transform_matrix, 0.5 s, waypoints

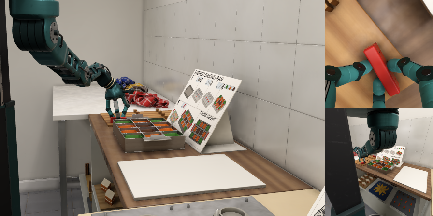R 140 635 34, 17 5 -98, -69 -71 -15, 25, tips 0 -20 152, 20 11 153, -17 10 153. Base. Camera 608 -1002 424, -16 97 -20, 99 16 2
matrix: 0.706 -0.688 0.167 0.140 -0.703 -0.710 0.048 0.635 0.086 -0.151 -0.985 0.034; gripper: 0.025; thumb: 0.000 -0.020 0.152; index: 0.020 0.011 0.153; middle: -0.017 0.010 0.153
base: 0.000 0.000 0.000

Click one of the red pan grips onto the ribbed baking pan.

matrix: 0.706 -0.688 0.167 0.140 -0.703 -0.710 0.048 0.635 0.085 -0.151 -0.985 0.034; gripper: 0.000; thumb: 0.000 -0.002 0.143; index: -0.003 -0.002 0.138; middle: 0.008 -0.004 0.137
